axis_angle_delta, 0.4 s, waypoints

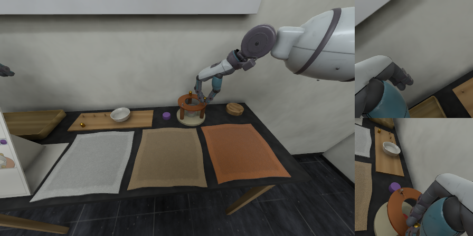R 693 -169 129, 1 0 -100, 57 82 0, 3, tips 22 47 153, 30 68 154, 5 72 154. L 659 557 259, 0 0 -100, -100 0 0, 119, tips 21 13 152, 30 -130 154, 6 -130 154. Base. Head -5 42. Camera 261 -7 415, 74 -6 -67, -9 -100 0

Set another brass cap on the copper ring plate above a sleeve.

right position: 0.0 0.0 -0.7; rotation: 0.10 0.68 0.72 0.7; gripper: 0.0; thumb: -0.1 0.9 -0.3; index: -0.1 -0.4 -0.1; middle: 0.1 -0.5 -0.3
left position: 0.0 0.0 0.0
